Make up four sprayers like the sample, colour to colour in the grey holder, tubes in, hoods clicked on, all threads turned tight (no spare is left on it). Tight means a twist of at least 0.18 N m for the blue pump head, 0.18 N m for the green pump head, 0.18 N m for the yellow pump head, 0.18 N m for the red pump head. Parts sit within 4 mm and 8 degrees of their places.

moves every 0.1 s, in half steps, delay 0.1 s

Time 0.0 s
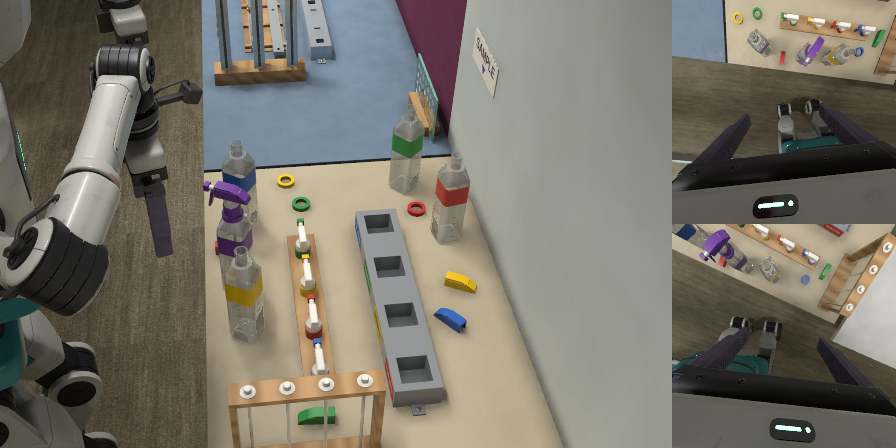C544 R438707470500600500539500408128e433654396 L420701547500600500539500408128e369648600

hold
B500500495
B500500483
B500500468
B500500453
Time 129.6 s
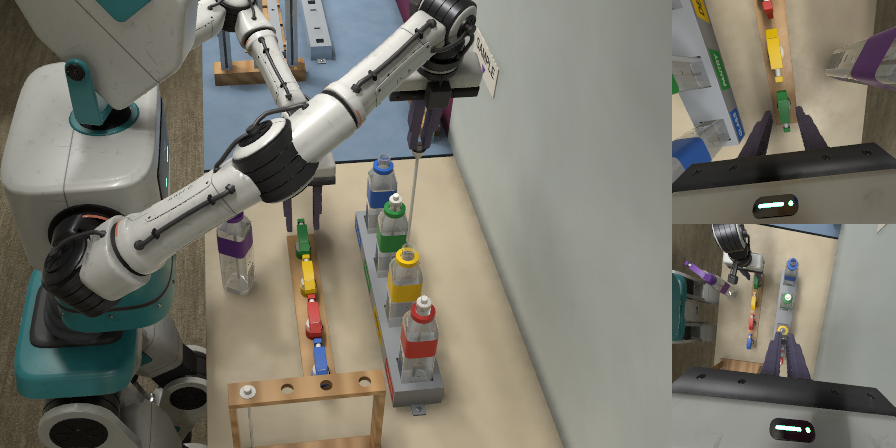C544 R540694505497597524599500513010e488654442 L491788554500600500401500487044e455694614

hold
hold
R503514499
R504528498
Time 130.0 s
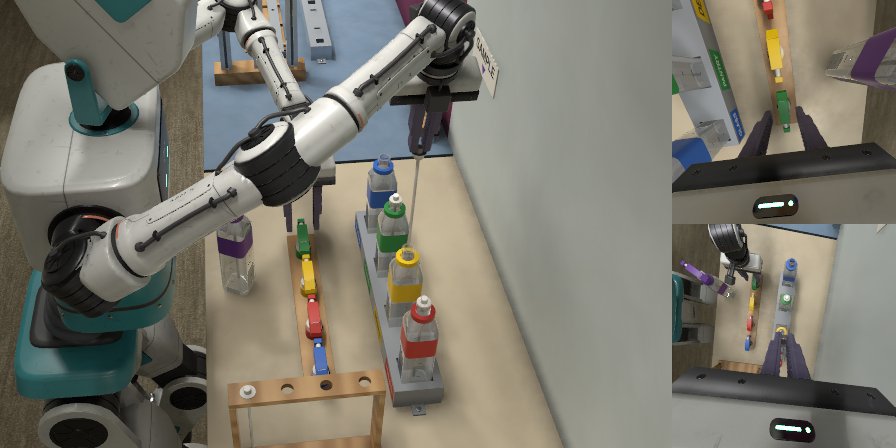C544 R540696505497597525599500513010e488655442 L491788554500600500401500487044e455694614

R501538498
R500546500
R500568500e510514473
R500588500e512520470
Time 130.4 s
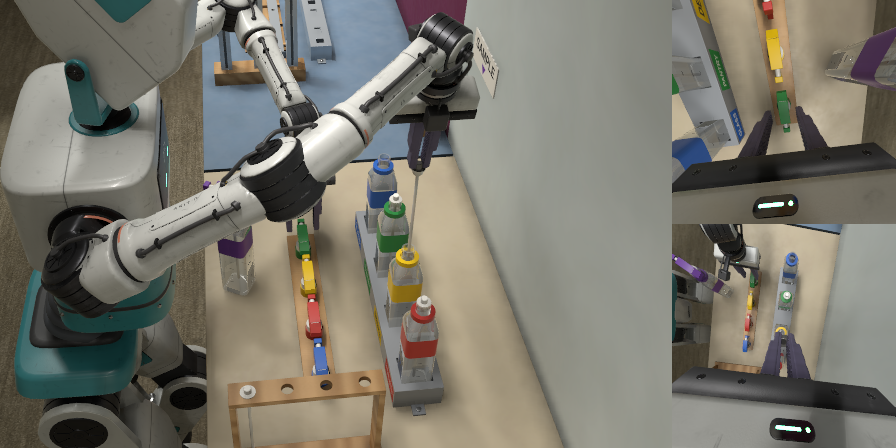C544 R540706505497597525599500513010e490657438 L491788554500600500401500487044e455694615

R500598500e516528470
R500602500e518534476
R501602498e516536482
R501598498e516536486
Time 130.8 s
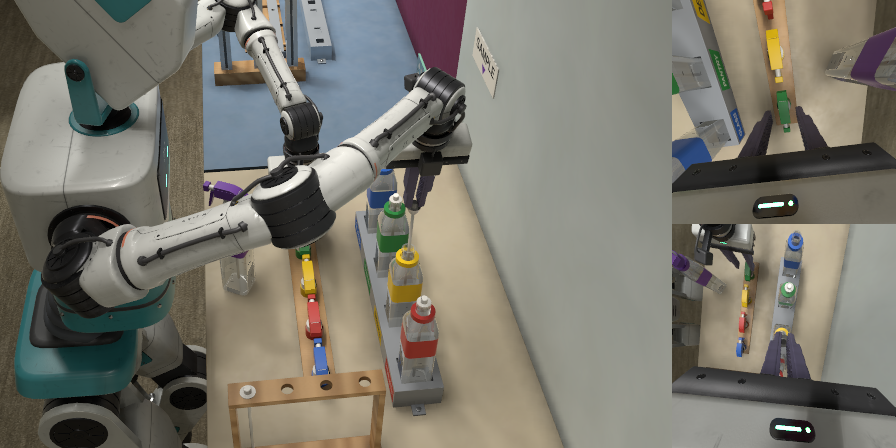C544 R540728505497597524599500513010e493663432 L491788554500600500401500487044e455694615

R500586500e513532491
R500568500e510526495
R498548499
R500528500
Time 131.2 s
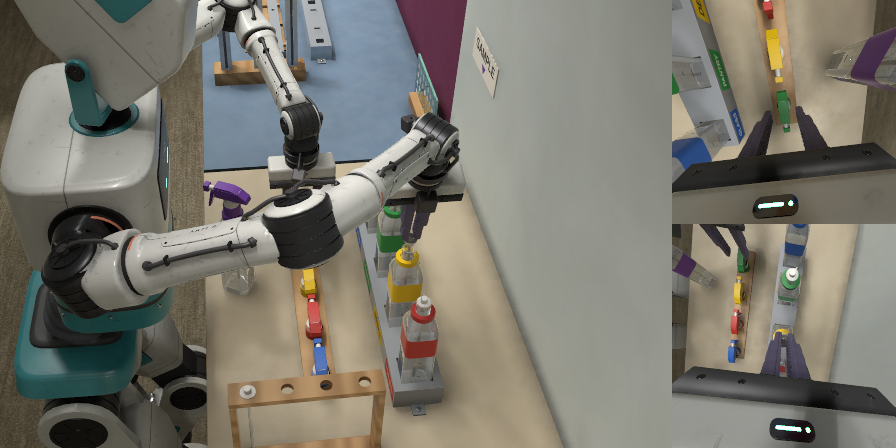C544 R540745505497597525599500513010e496670430 L491787554500600500401500487044e455694615

R500520500
R500518500
hold
hold
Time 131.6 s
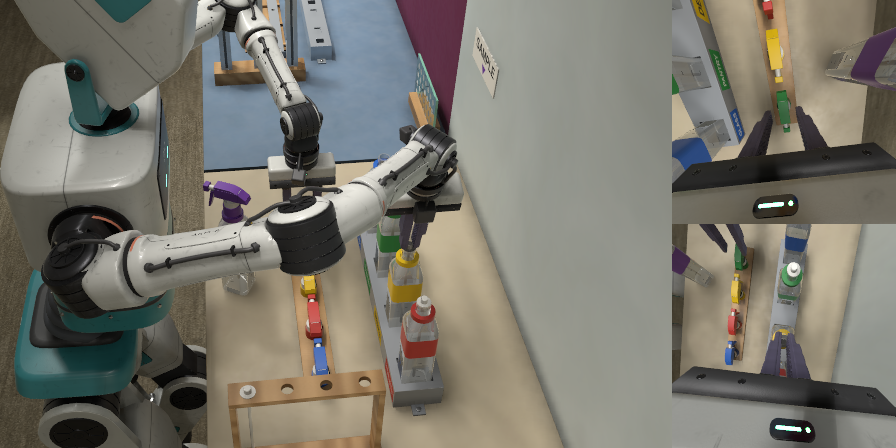C544 R540750505497597525599500513010e497673429 L491788554500600500401500487044e455694615

hold
R500504500500500500518 L500524500
L503544499
L503546499
L501536498
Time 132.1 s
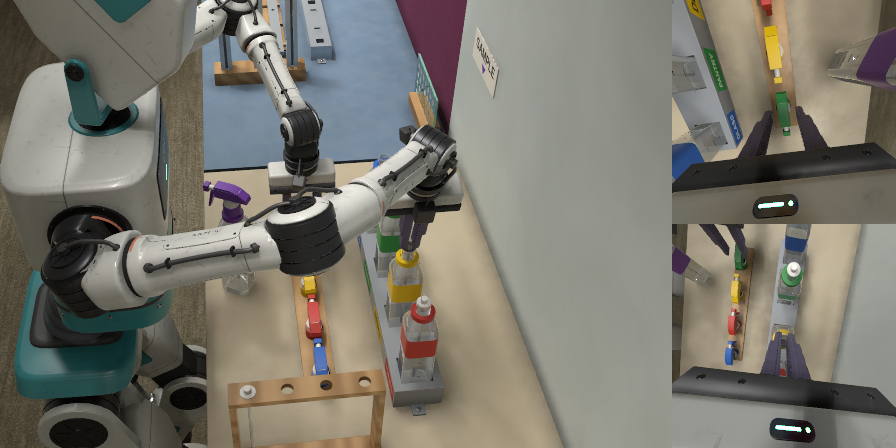C544 R540750505497597525599500513010e497673429 L491792554500600500401500487044e456696614

L500520500
L500506500
hold
L500500500500500500466
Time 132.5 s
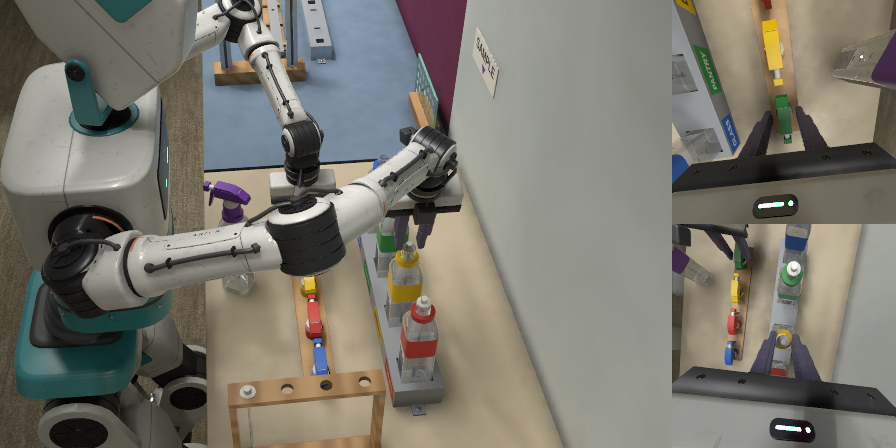C544 R540750505497597525599500513028e497673429 L491798554500600500401500487044e457699613

hold
hold
hold
hold
hold
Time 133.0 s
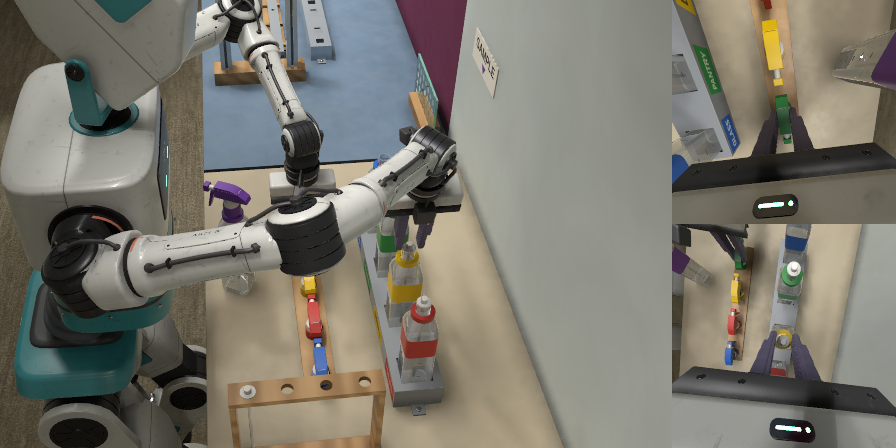C544 R540750505497597525599500513028e497673429 L491797554500600500401500487020e457699613

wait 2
R500476500500500500516 L500472500
R496454500 L500440500
R479452496496500500500e488466497 L504410498500498500500
R457466494493500500500e484460495 L510392495500496500500
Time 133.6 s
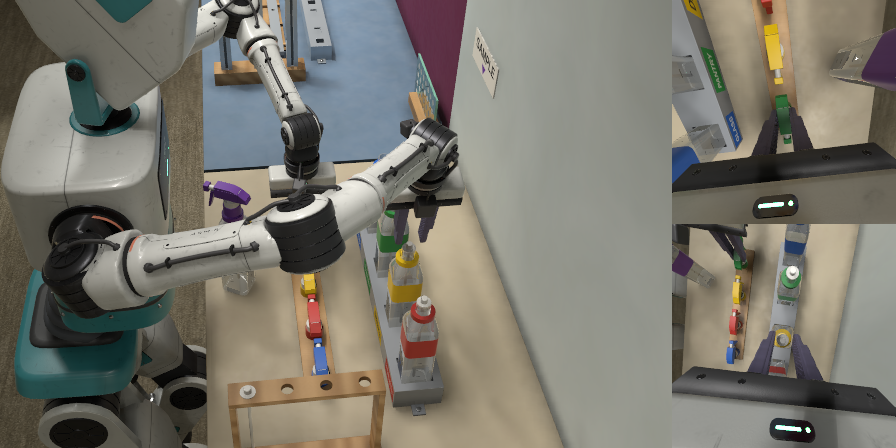C544 R540745505497597525599500513043e497671429 L491791554500600500401500487020e456696614

R430494491488500500500e481460488 L520384491501492503500e499444494
R409520487484500499500e481464488 L530386483501488503500e508444484
R400538486482500498500e483468497 L544390476500480500500e521450471
R401552487482500498500e487476509 L555398469500474500500e532454461
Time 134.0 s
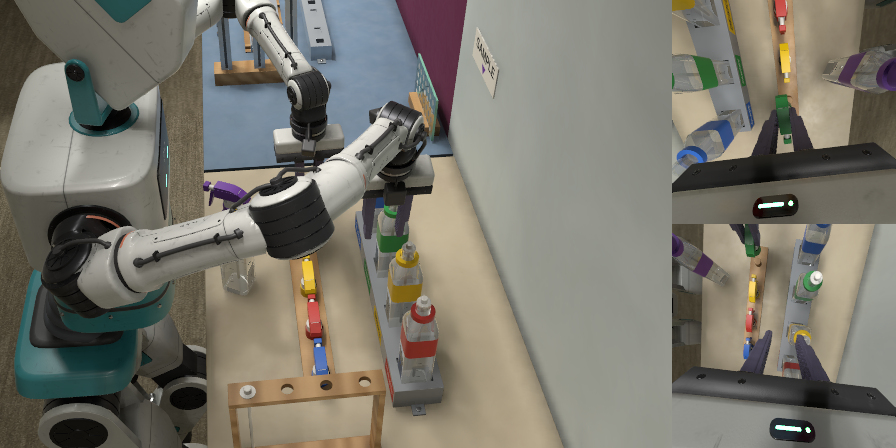C544 R525743503498599516599500513044e493662427 L495766552500600500402500481020e455684613

R413568488484500499500e496488521 L569410461500470500500e543458447
R426582489488500500500e502500530 L581422454500466500500e549462434
R442596491490500501500e510516537 L589434452501462498500e551468423
R454604494493500500500e515530543 L593442450501460498500e550474418
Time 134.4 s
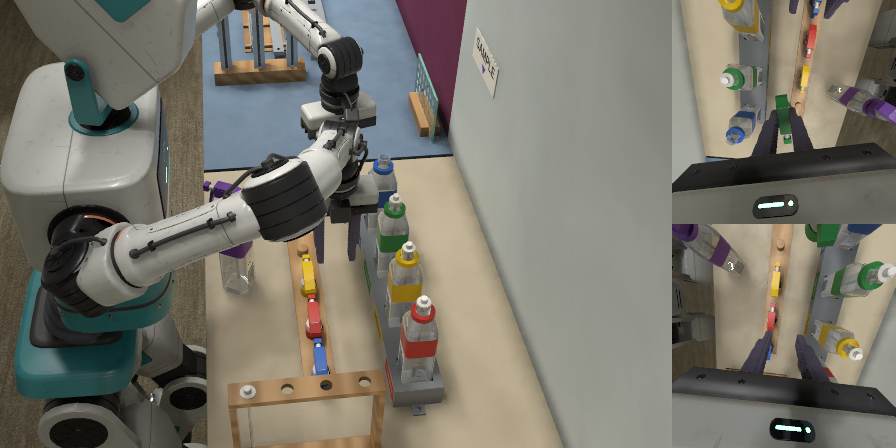C544 R506758500500600505599499513044e491659431 L510746543499600500409499459020e464675602

R469604497496500500500e518540542 L590452451499460497500e546480416
R482596498497500501500e520546536 L582464457499464497500
R491576499e519550519 L557490470499476497500
R498552499e517546503 L533512485501486498500
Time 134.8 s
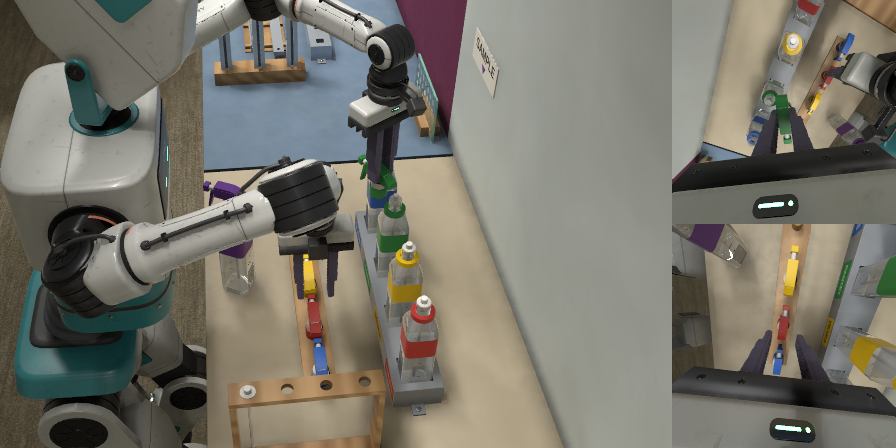C544 R499780499500600500599500512044e495667440 L529735532499600500425499434020e474671583

R500526500e510528495 L515514495
hold
hold
L501500503
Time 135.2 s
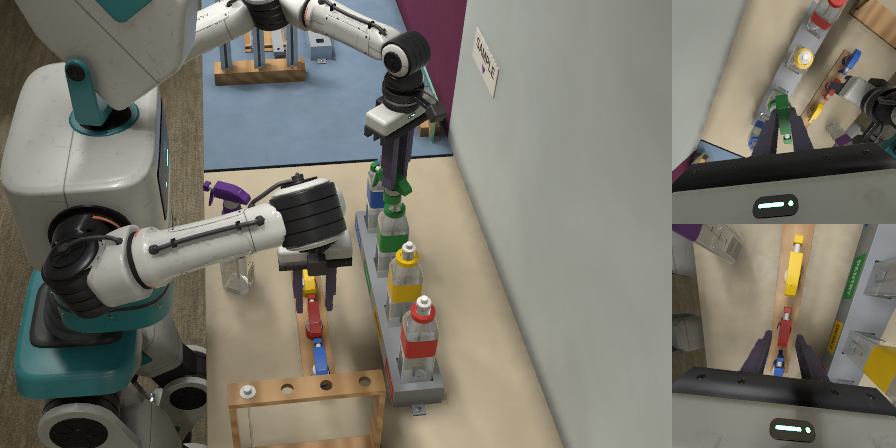C544 R498788499500600500599500512044e497674440 L534736530500600500429500429020e476672578

hold
hold
L496502510501500484500
L495504518500500469500
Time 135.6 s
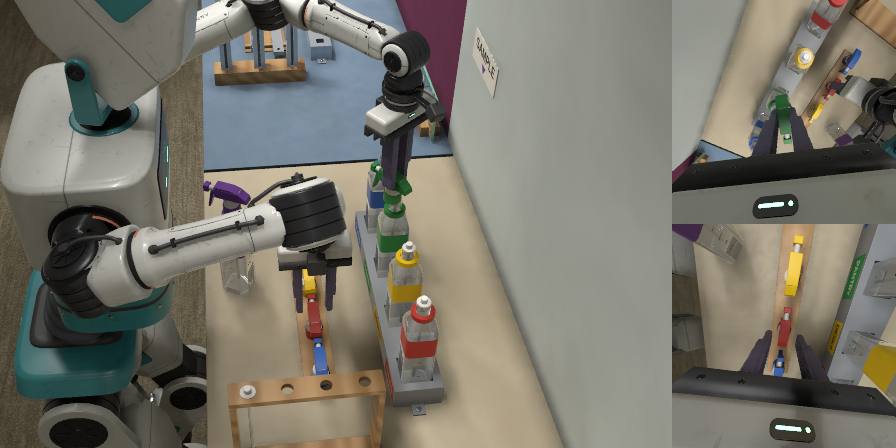C544 R498788499500600500599500513044e497674440 L534736530500600500429500430020e476672578

R499500502 L492502523497500463500
L492502521498500466500
L494512513500500474500
L496520507500500486500
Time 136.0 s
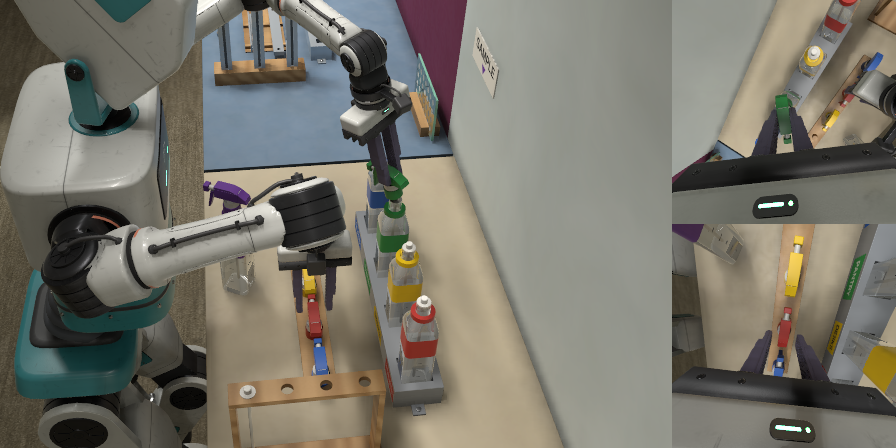C544 R498788499500600500599500513044e497674440 L533737535526597500432518429020e468669593

L498514503499500494500
hold
L498500499
hold
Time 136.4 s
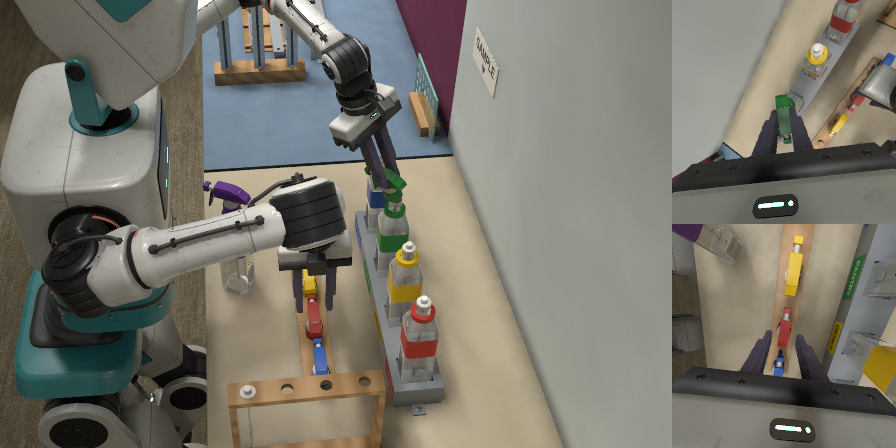C544 R498788499500600500599500513044e497674440 L532740536532595500433523429020e466670597

hold
L500504500
L500506500
L500508500
L503506499
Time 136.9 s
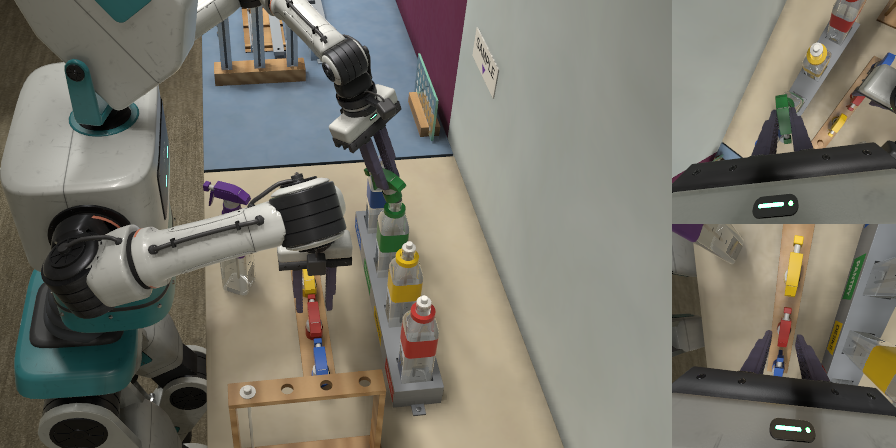C544 R498788499500600500599500513044e497674440 L532741536532595500433523429020e466671597

L504504500
L506502499
L506504499
L504504500
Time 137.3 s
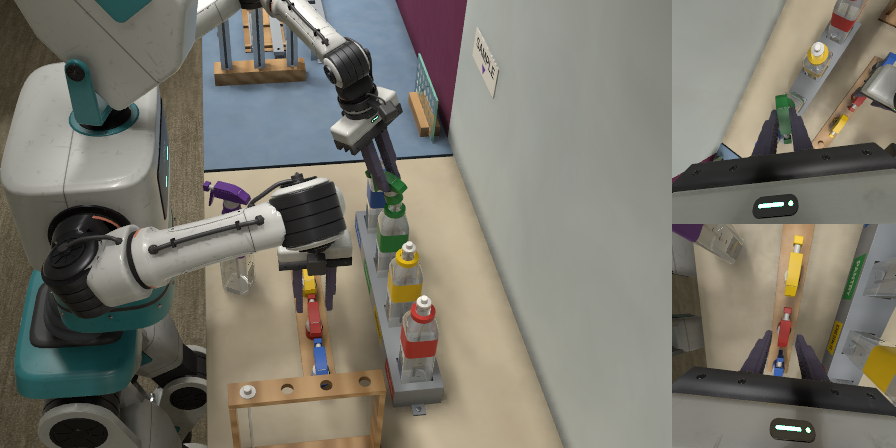C544 R498788499500600500599500513044e497674440 L533742536532595500433523429020e467671596

L504504500
L504506500501500503500e503494492
L504504500501500510500e510496485
L504500500501500517500
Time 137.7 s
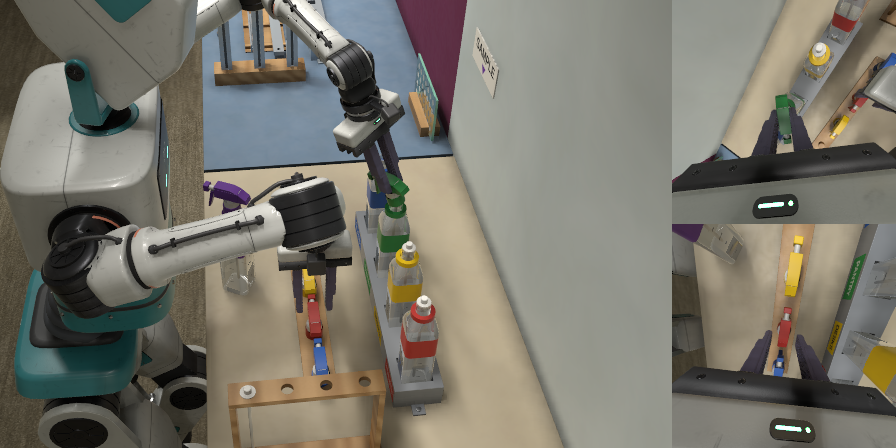C544 R498788499500600500599500513044e497674440 L534743536531595500433522429020e467671595

L504502500500500519500
L506502502500500519500
L507500500500500519500
L506502499502500520500
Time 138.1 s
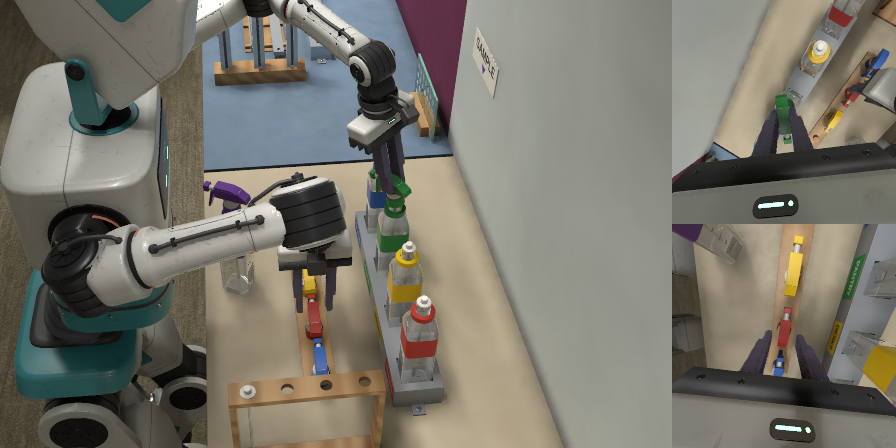C544 R498788499500600500599500513044e497674440 L535743536518598500430512429020e471673590

L504504500502500520500
L504502500500500519500
L503504499500500512500
L501506498
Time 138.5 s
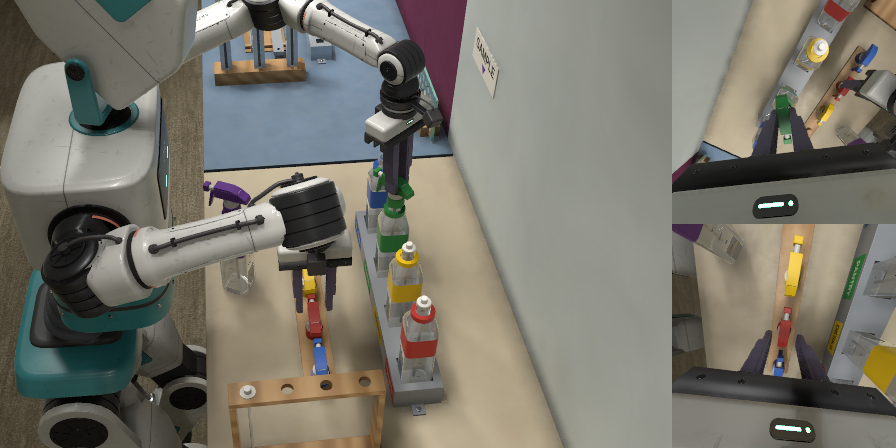C544 R498788499500600500599500513044e497674440 L536744536502600500429501429020e476675583

L500508500
L500508500
L500506500
hold
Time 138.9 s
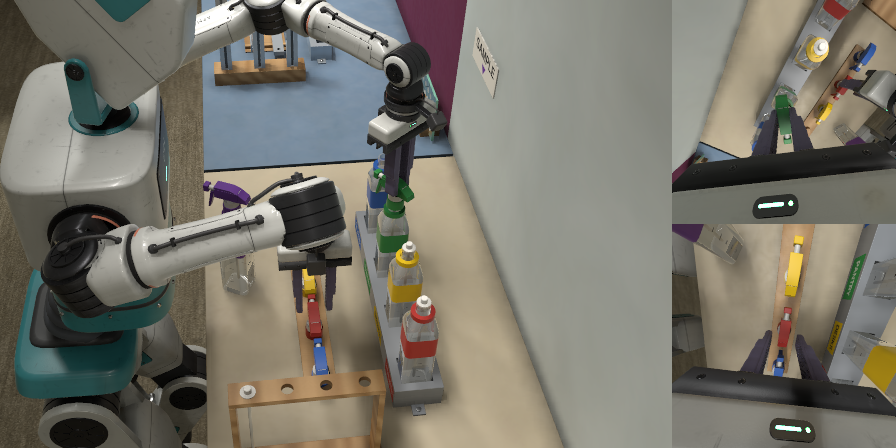C544 R498788499500600500599500513044e497674440 L536745536501600500429500429020e477676582

hold
L499504502500530500500
L499502502500562500500e502504501
L501502503500586500500
L500502500502604501500e503510499
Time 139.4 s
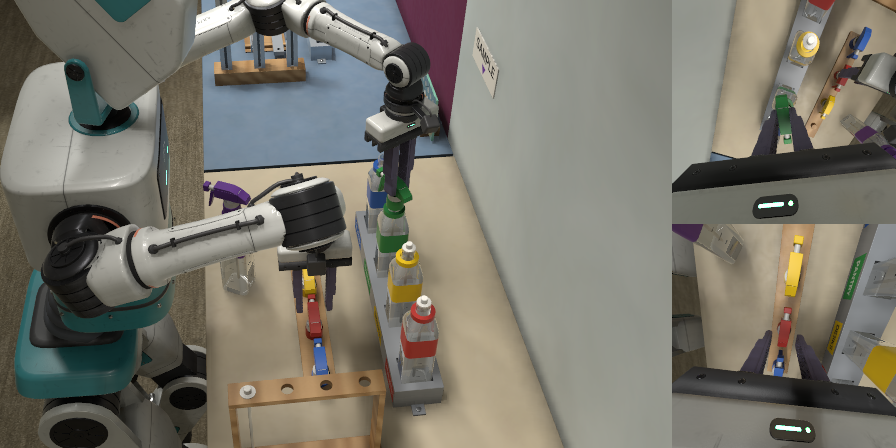C544 R498788499500600500599500512044e497674440 L536745536501600500415500447020e477677582

L500502500502610501500
L502502501502612501500e504510498
L501502503500612500500
L499502502500610500500e502506501
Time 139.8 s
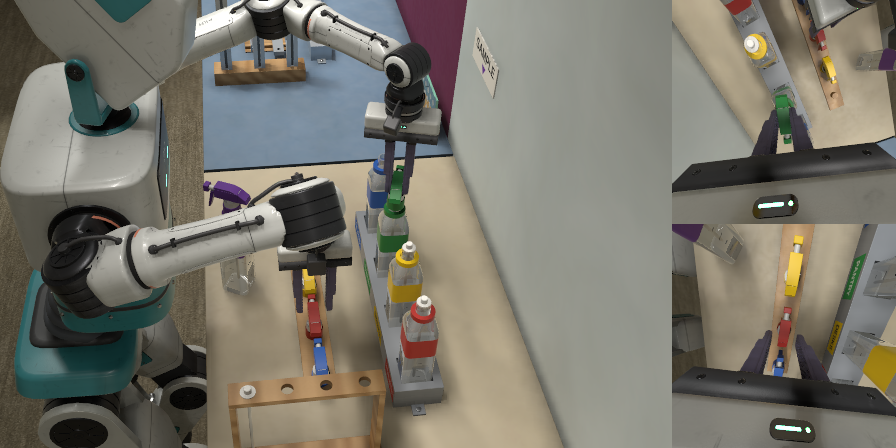C544 R498788499500600500599500513044e497674440 L536745536500600500404500527020e477679582

L500502500503596499500
L500502500503578499524
L502502501500546500500
hold
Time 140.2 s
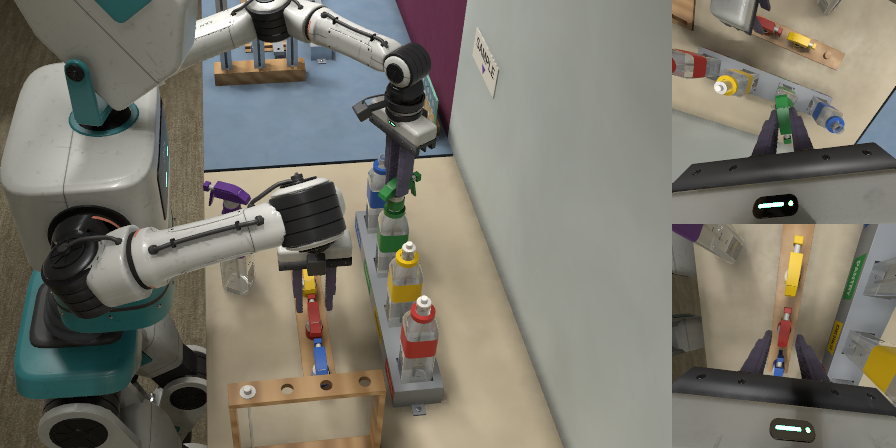C544 R498788499500600500599500513044e497674440 L536745536500600500446500584020e477681583

hold
L500502500
hold
L497500498
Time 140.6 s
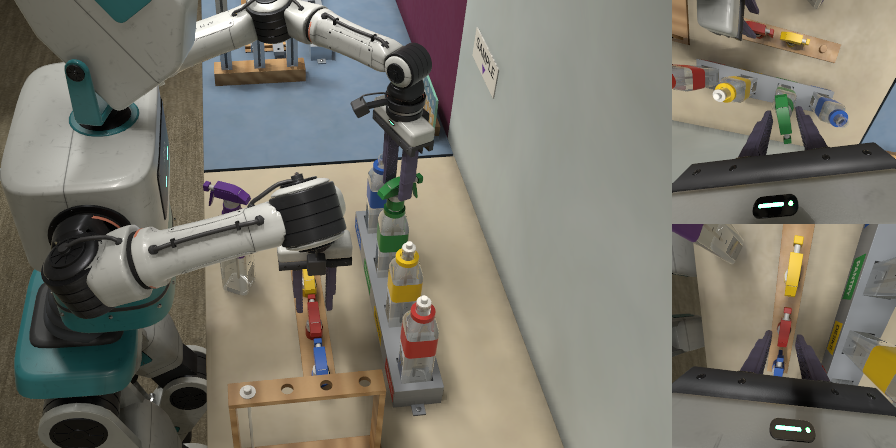C544 R498788499500600500599500513044e497674440 L536746536500600500452500588044e477681583

L477500488
L460498477e493488512
L470498484
hold
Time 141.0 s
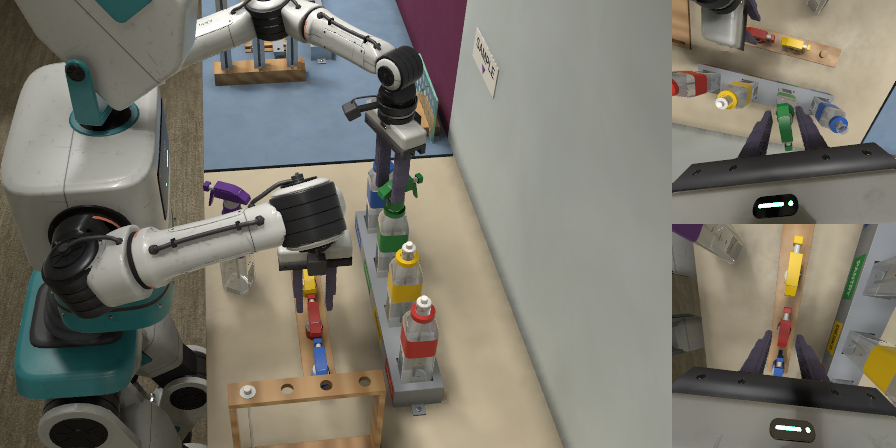C544 R498788499500600500599500513044e497674440 L532745533500600500452500587044e476680585

hold
hold
L474500481
L457500463500500500462
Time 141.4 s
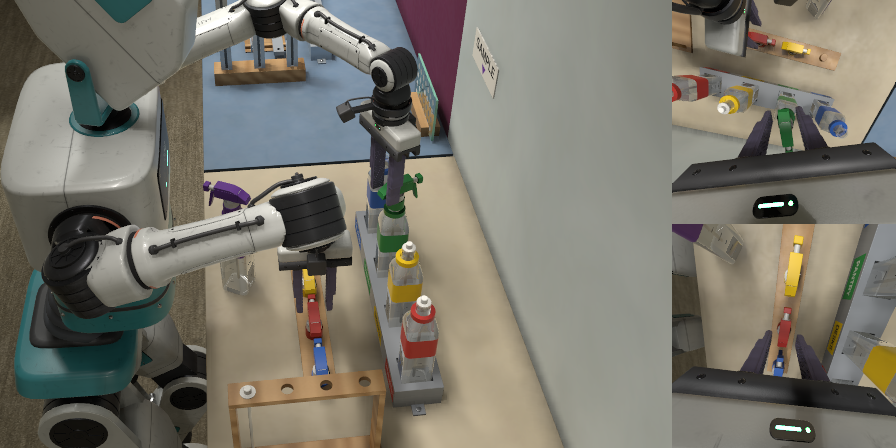C544 R498788499500600500599500513044e497674440 L530745533500600500451500587044e476680585

L485500457
L522500457
L538502477
L534500502500498500500
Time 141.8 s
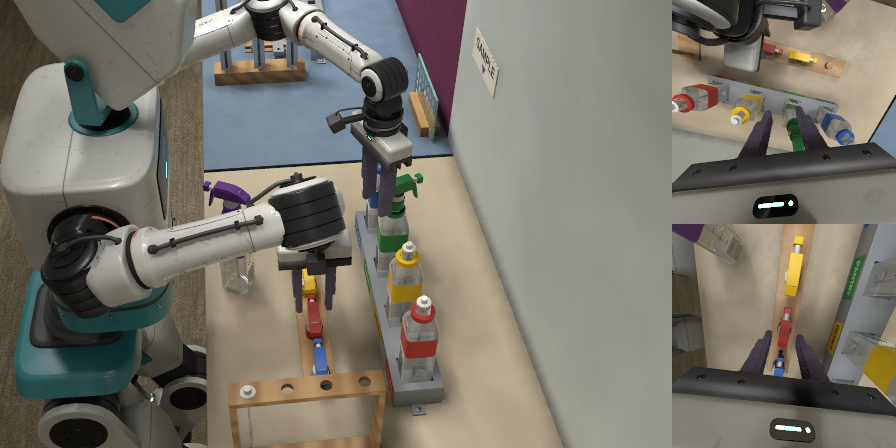C544 R498788499500600500599500513044e497674440 L527745524500600500451500587044e478680581

L502500527501484498500e491492518
L474500545501466498500
L474500567500450500500
L491500582500438500500
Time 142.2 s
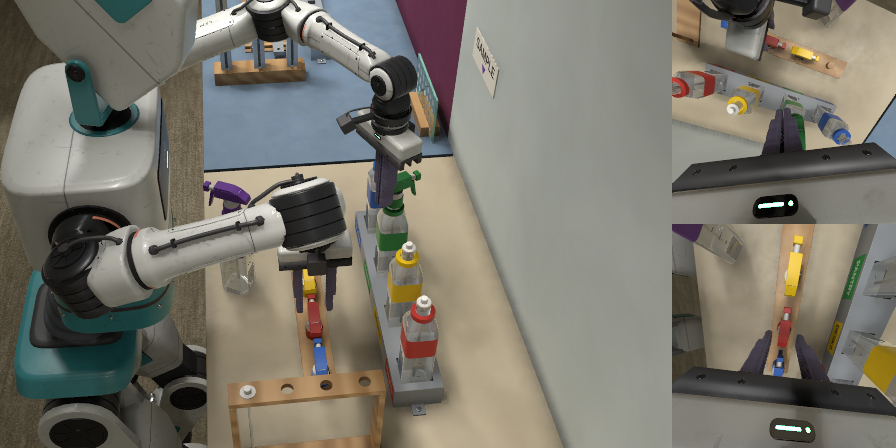C544 R498788499500600500599500513044e497674440 L529746528500600500440500580002e477679583

L524500579500434500500
L554502560500434500500e502500497
L574502521500434500500e523498456
L577500483500434500500
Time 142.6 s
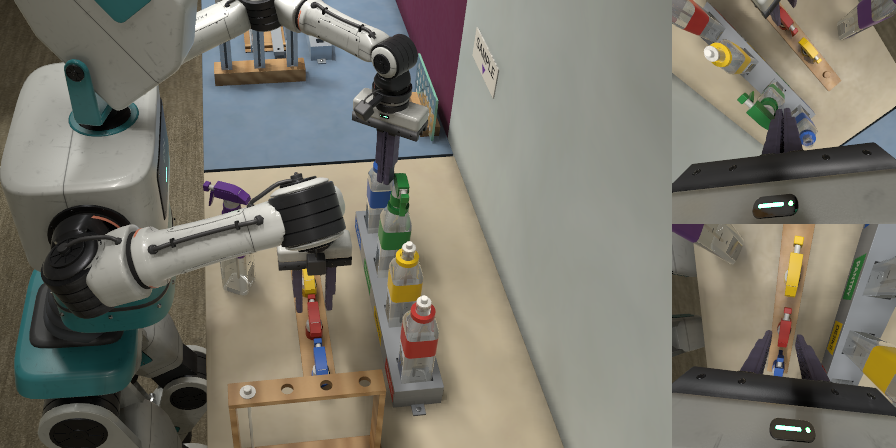C544 R498788499500600500599500513044e497674440 L533746544500600499409500543002e473680590

L560500446501434498500
L527502423503434499500
L486502420501434498500
L452500434499434497500e496480502
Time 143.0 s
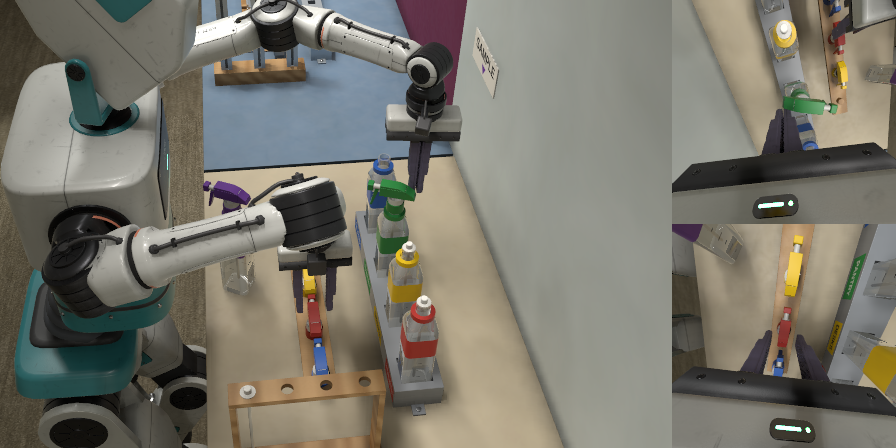C544 R498788499500600500599500513044e497674440 L545746533499600500401499486002e481680572

L428500471498434499500e481470542
L419500508499434502500
L435500547499432502500
L464502572499432502500
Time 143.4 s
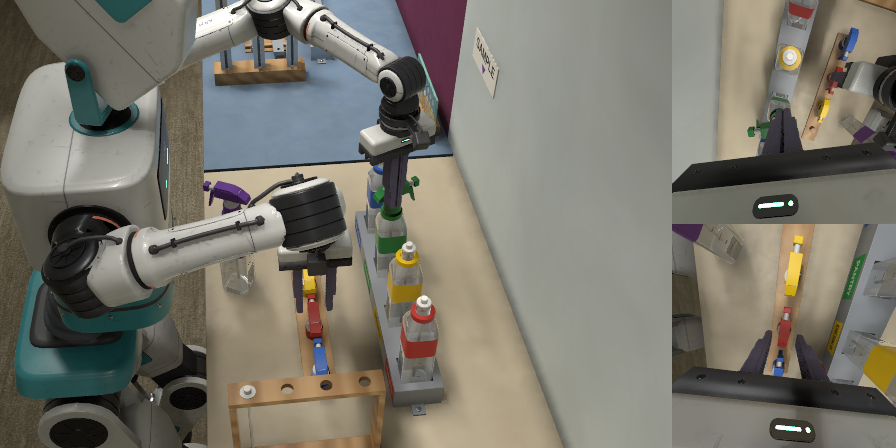C544 R498788499500600500599500513044e497674440 L531746528501600500417501445002e477676580

L508500581499434502500
L543500570501434503500e496500507
L568502538501432503500e520502465
L580502501500438500500
